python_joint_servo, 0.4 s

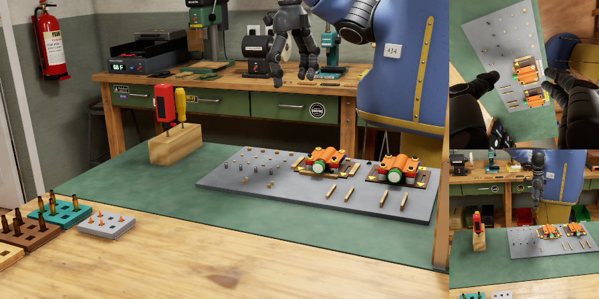R joints 134 31 -109 124 -70 34 0, 580 -71 255, 0 5 -100, -100 -5 0, 87, tips 0 -61 177, 15 49 178, -15 48 178. Torso joints 634. Camera 1516 794 515, -59 -74 -34, -77 64 -6
arm.servo_j([2.346, 0.549, -1.899, 2.166, -1.220, 0.590, 0.008])
arm.gripper.move(0.087)
arm.move_thumb(0.000, -0.061, 0.177)
arm.move_index(0.015, 0.049, 0.178)
arm.move_middle(-0.015, 0.048, 0.178)
torso.move(0.634)

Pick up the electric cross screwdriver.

arm.servo_j([2.400, 0.652, -2.016, 2.093, -1.251, 0.573, 0.276])
arm.gripper.move(0.073)
arm.move_thumb(0.000, -0.051, 0.177)
arm.move_index(0.015, 0.046, 0.178)
arm.move_middle(-0.015, 0.045, 0.178)
